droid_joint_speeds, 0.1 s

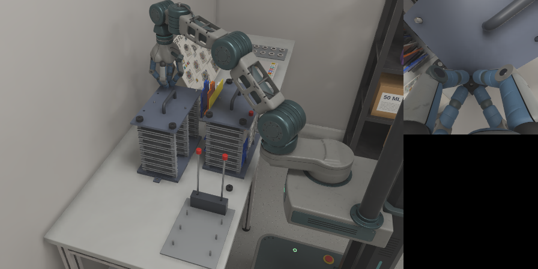R joints -9 29 41 47 3 93 -33, 673 -148 250, 0 0 -100, 99 16 0, 18, tips 0 -17 157, 18 0 157, 0 20 157, -19 0 157. Torso joints 577. Base. Camera 167 965 951, 25 -75 -62, -95 -32 1

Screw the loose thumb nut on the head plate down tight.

[-0.05, -0.01, 0.02, -0.03, 0.55, 0.01, 1.08, 0.98, 0.000, 0.000, 0.000, 0.000, 0.000, 0.000, 0.000, 0.000, 0.000, 0.000, 0.000, 0.000, -0.001, 0.000, 0.000, 0.00]
